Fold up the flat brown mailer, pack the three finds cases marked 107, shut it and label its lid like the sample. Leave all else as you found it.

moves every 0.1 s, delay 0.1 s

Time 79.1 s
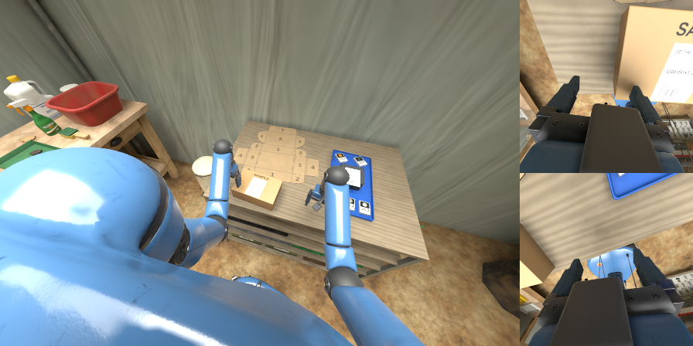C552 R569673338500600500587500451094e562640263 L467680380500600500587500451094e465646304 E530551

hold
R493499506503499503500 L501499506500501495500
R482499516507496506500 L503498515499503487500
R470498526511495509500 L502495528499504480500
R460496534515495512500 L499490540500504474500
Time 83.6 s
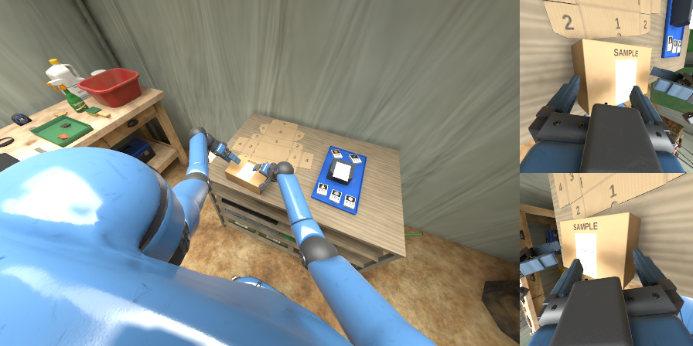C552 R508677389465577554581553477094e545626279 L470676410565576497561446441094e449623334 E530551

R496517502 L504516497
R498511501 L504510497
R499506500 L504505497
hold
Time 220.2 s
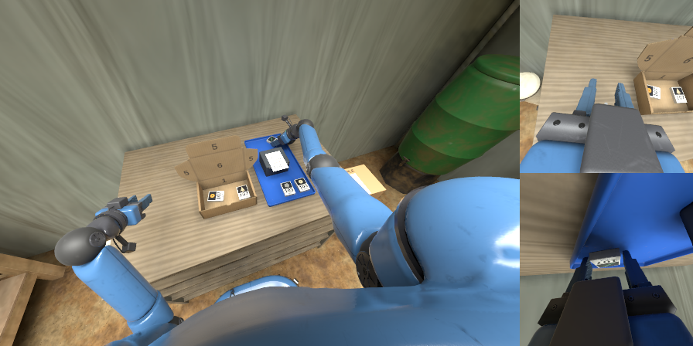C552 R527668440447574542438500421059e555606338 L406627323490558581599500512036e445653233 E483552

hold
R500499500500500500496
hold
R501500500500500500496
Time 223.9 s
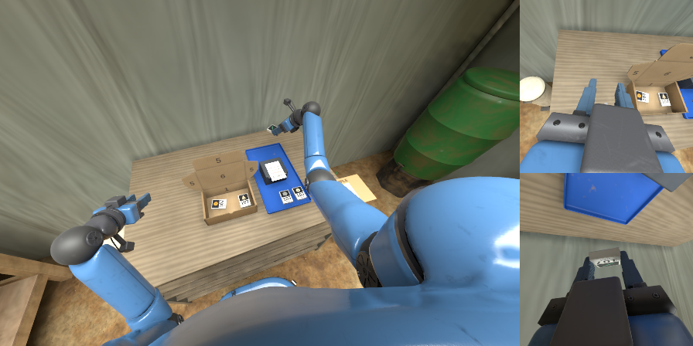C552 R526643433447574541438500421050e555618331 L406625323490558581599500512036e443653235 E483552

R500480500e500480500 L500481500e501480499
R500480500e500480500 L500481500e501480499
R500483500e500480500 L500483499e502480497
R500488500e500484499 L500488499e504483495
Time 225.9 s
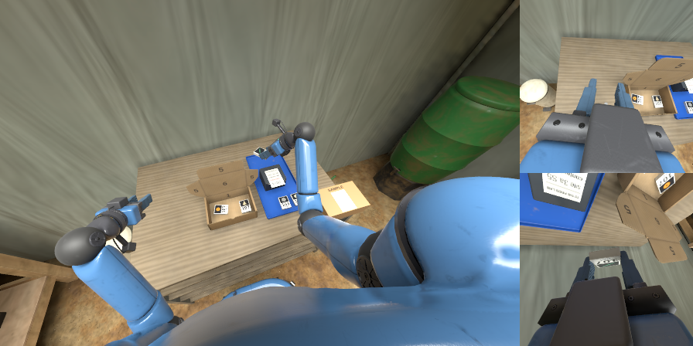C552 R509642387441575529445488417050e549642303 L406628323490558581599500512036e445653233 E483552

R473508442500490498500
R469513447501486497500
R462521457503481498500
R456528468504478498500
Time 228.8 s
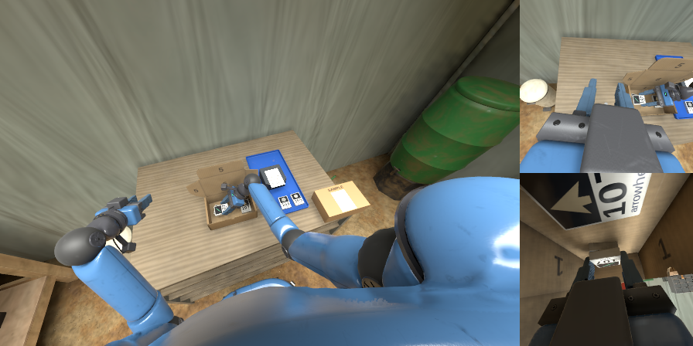C552 R459699348436574481529500404050e535646290 L406627323490558581599500512036e445653233 E483552

hold
hold
hold
R500497499
R500484500
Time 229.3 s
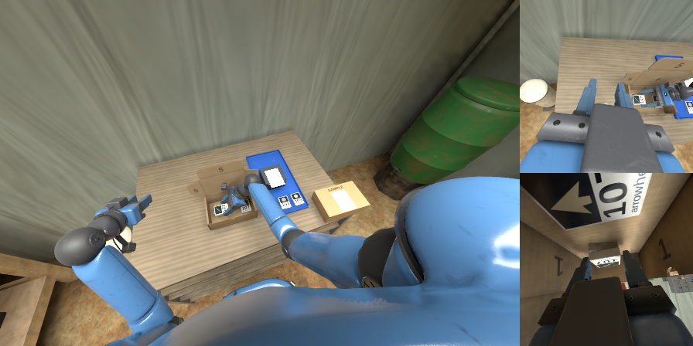C552 R459699348436574481529500404060e535646290 L406627323490558581599500512036e445653233 E483552

R500471500
R500465500
R500468499
R500480500
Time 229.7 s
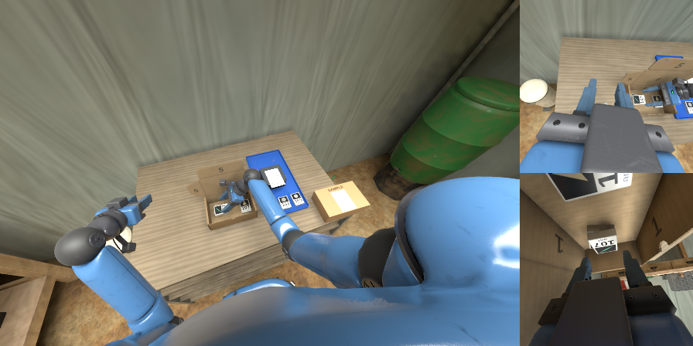C552 R459688348436574481528500404060e535646290 L406627323490558581599500512036e445653233 E483552

hold
hold
hold
R507486499498504508471 L502510510497506501514
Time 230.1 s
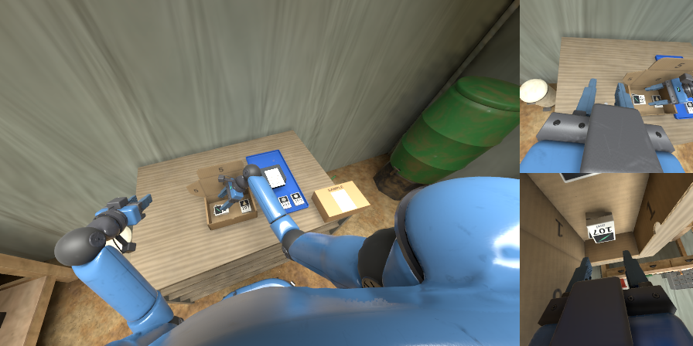C552 R459683348436574481528500404060e535646290 L406627323490558581599500512036e445653233 E483552

R516470500496508517500 L504521520494514502500
R527460504495511523500 L507529528492521502500
R535454509494512525500 L510533533491527503500
R540454514495511524500 L514534535492532502500
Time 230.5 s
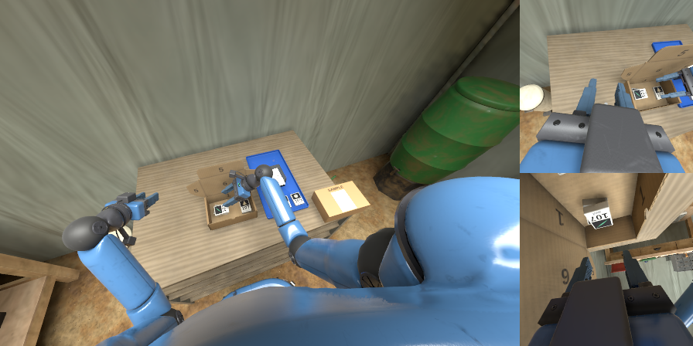C552 R466672349420558485518500402060e542649284 L407636331504564577600502493041e441652239 E483552

R542457519496509522500 L516534534494534501500
R543461524497506520500 L518530531497536499500
R542465529499502517500 L520524528499537498500
R535471536501495512500 L519515521501531497500
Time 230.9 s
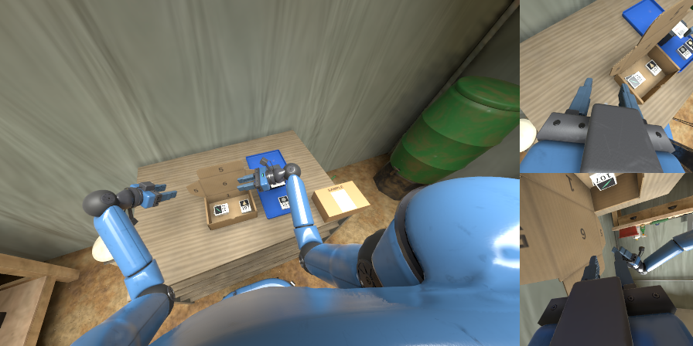C552 R481655355405531494505498400031e550650282 L413649344534570562587502450050e431648253 E483552

R527476541501488507500 L515508515502524496500
R515480535501484502500 L508504507502513497500
R504483525501484499500 L502501502
R499489512501490498500
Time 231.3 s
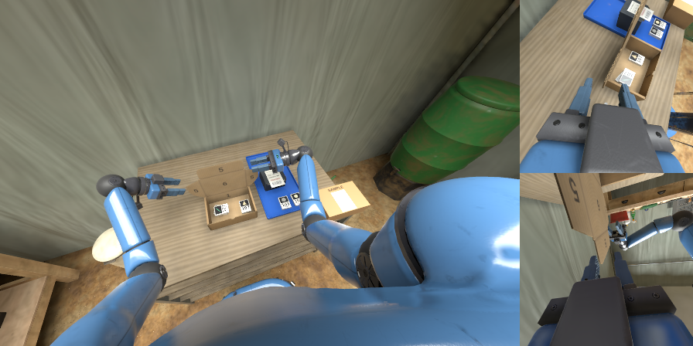C552 R496642373403516480520500402031e553641304 L421655353561567542557500418050e425642264 E483552

hold
R500499498
hold
R499500500 L501501500
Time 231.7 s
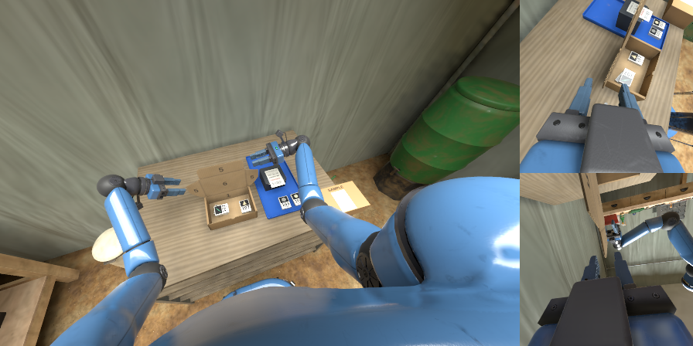C552 R496639376406518472529500404031e552635313 L421655353561566543557500418050e426642264 E483552

R493501499 L504504502
R485503498499500500500 L507507503
R478504497498499500500 L511510503500500501500
R474504495498499499500 L513513503
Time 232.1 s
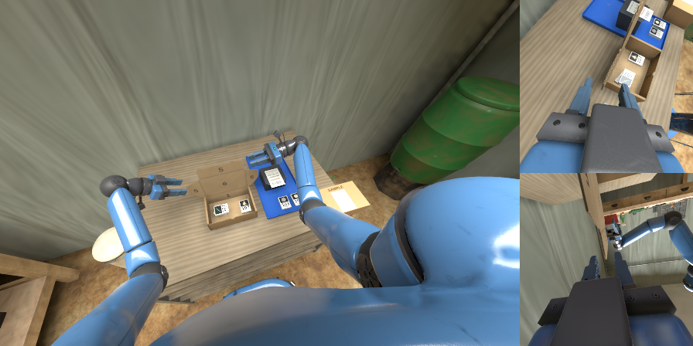C552 R492640376406517472529499404031e551635312 L422657353561567543557500418050e427642263 E483552

R476503496 L514514503
R482503497499500500500 L514514503
R491502499 L512511503
L509508503500499500500
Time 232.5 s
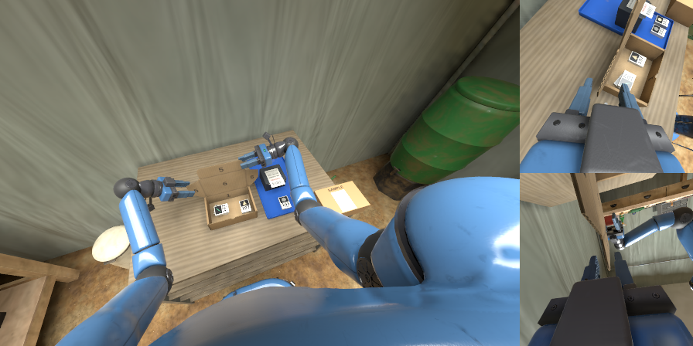C552 R482642374406517470530497405031e547635312 L429663355561567542557500418050e430644262 E483552

L505504501
L502501499
hold
hold
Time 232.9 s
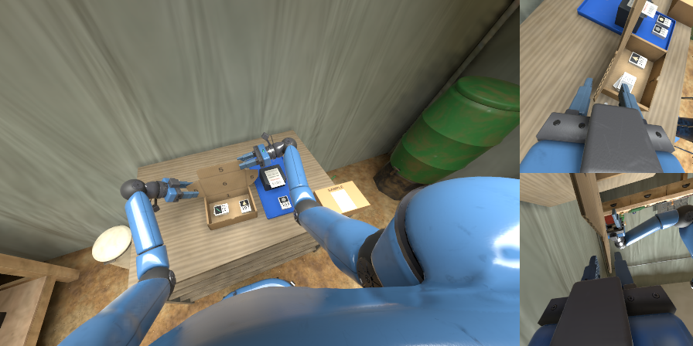C552 R481642374406517470530497405031e546635312 L431666356560567543558500418050e432645261 E483552

R500499499500500500470 L500500500500500500460
L500500500500500500460
R500500500 L500499500500500500460
L500499500500500500460
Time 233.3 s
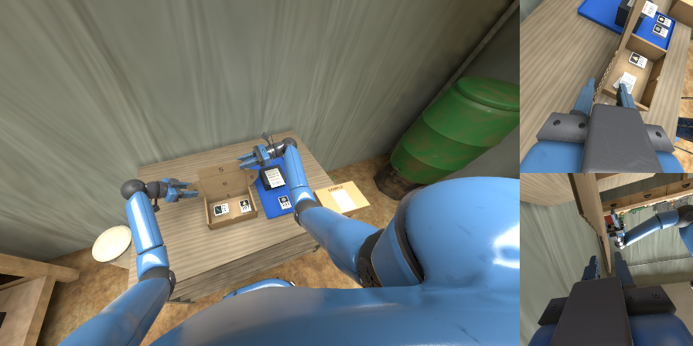C552 R482642374406517470530497405031e546636312 L431666356560567543558500418035e432645261 E483552

L500500500500500500472
hold
hold
hold
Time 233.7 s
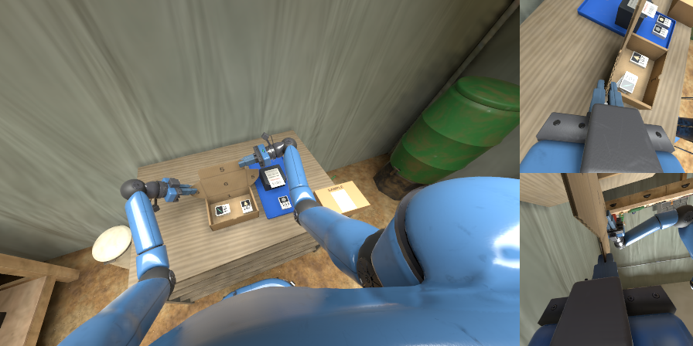C552 R481642374406517470530497405003e546635312 L431666356561567543558500418008e432644262 E483552

hold
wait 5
R502500495509500503500
R503501491519501506500
R504502487528501508500
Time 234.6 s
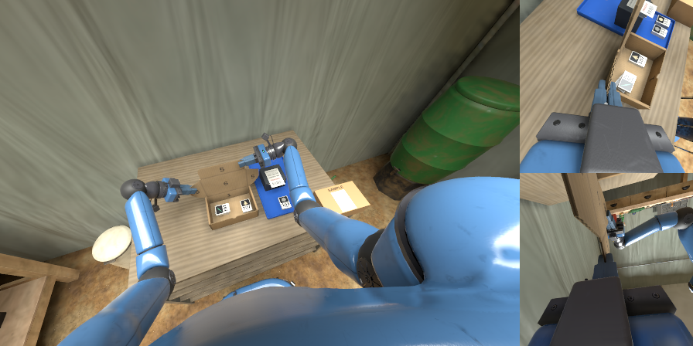C552 R482642373406517471530503405002e547636311 L431666356561567543557500418006e431644262 E483552

R504504486534500510500
R504506487537499511500
R503507489537499511500
R503509491537500511500
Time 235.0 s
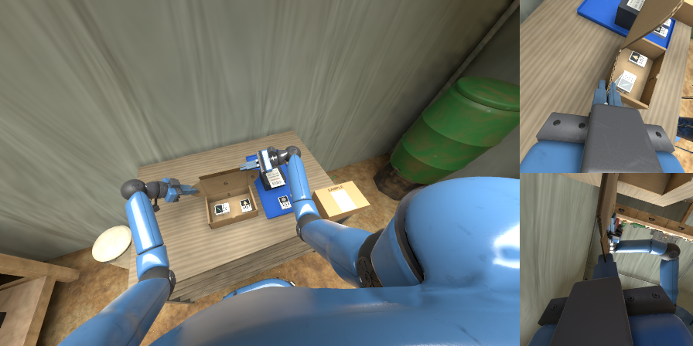C552 R483643368403515480525550417002e549643301 L431666356561567543557501418006e432645262 E483552

R502510492537500511500
R502511493537500511500
R502512494537500511500
R501512497536500510500
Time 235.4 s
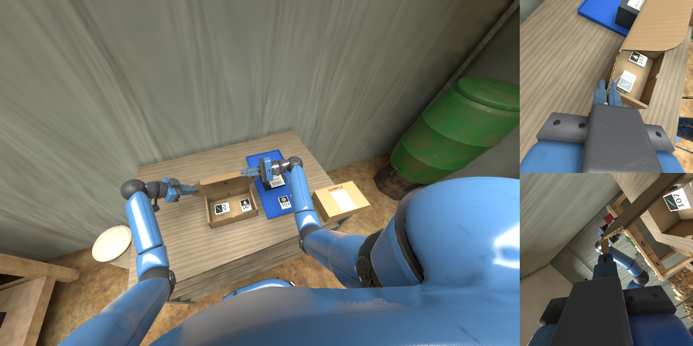C552 R485648364401507486512590458002e550647293 L431666356560567543557501418006e432645261 E483552

R500512498535500510500
R500512500535500510500
R499512501534500510500
R499511503534500510500
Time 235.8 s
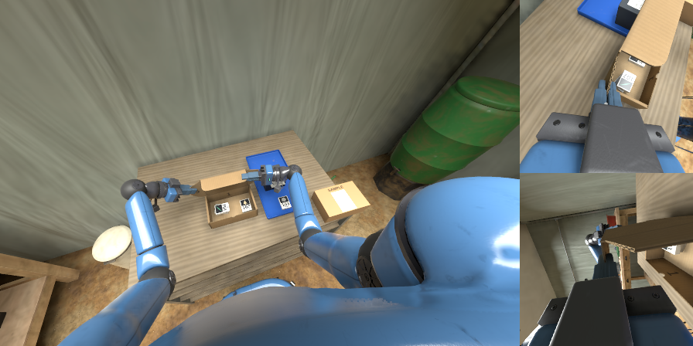C552 R485653363401498487496599510002e550647291 L431666356560567543558501418006e432645261 E483552

R499510504534501510500
R498509505534501510500
R498509506532501509500
R498507506527501508500
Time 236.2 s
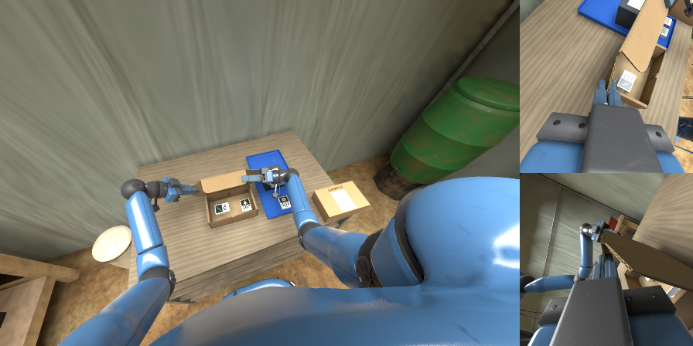C552 R484658365402489484482580557002e549645297 L431666356560568543558501418006e432644261 E483552

R498504505521501506500
R499502503513501504500
R500500500504500501500
R501497498493500498500
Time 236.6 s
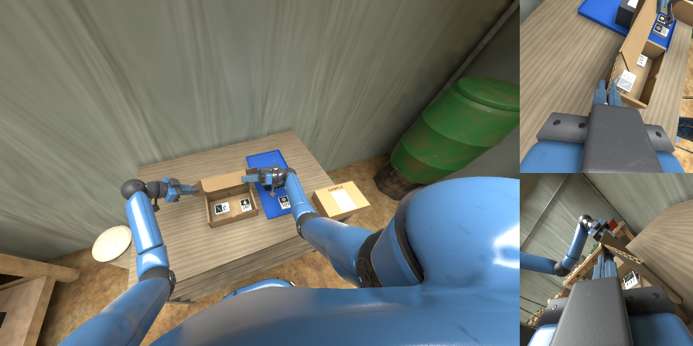C552 R484660367403486480476557579002e548641304 L431666356560567543558501418006e432645261 E483552

R501495496484500495500
R502493494477500493500
R502491492471500491500
R502490493468500491500
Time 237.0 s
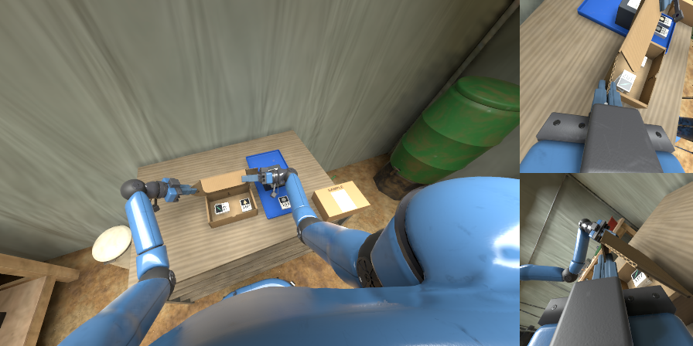C552 R484658366402489483480575564002e549644299 L431666356560567543558501418006e432644261 E483552

R502489495468500491500
R501489496467500490500
R501489497467500490500
R501490499472500492500
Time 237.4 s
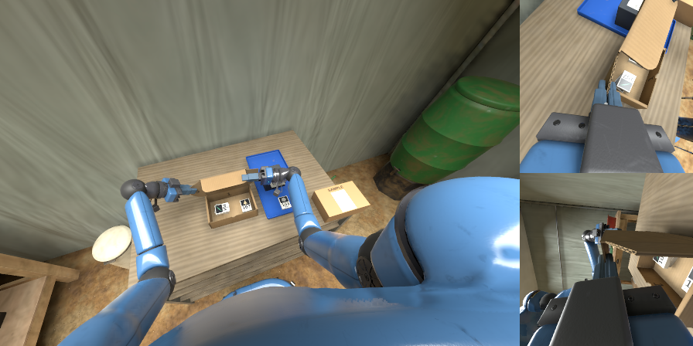C552 R485654363401497487494598519002e550647292 L431666356561567543558500418006e432644261 E483552

R500492500479500494500 L500499500
R500495500489500496500
R500498499496500499500
hold
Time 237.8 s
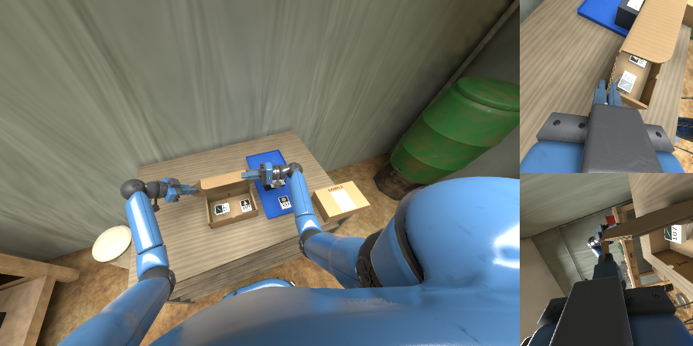C552 R485650363401502488504599487002e550647291 L431666356561567543558500418006e432644262 E483552

hold
R500500500501500500538
hold
hold
hold
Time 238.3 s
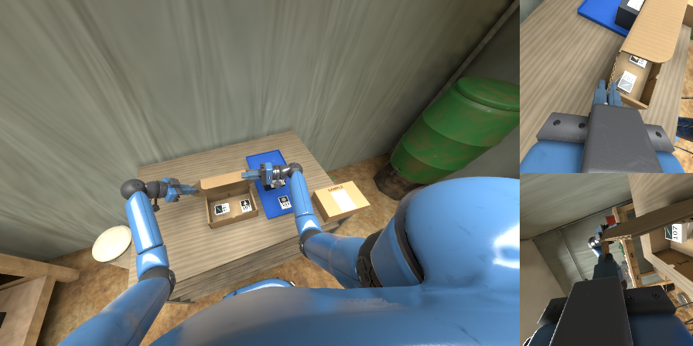C552 R485651363401502488504599487002e550648291 L431666356561567543558500418006e432644262 E483552

hold
hold
hold
hold
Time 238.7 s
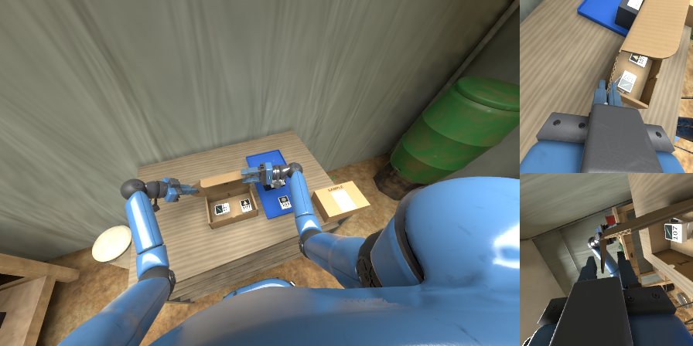C552 R485651363401502488504599487040e550647291 L431666356560567543558500418006e432644262 E483552

R502499500
R510499501498500499500
R520498502497500499500
R526497503500498498500
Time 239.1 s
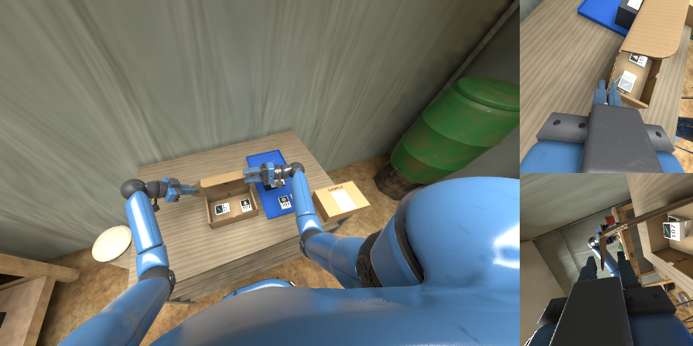C552 R488650363401503488505599485040e551647291 L431666356560567543558500418006e432644262 E483552

R527496503506497496500
R520498502519494493500
R512500501531491490500
R510502503536489488500
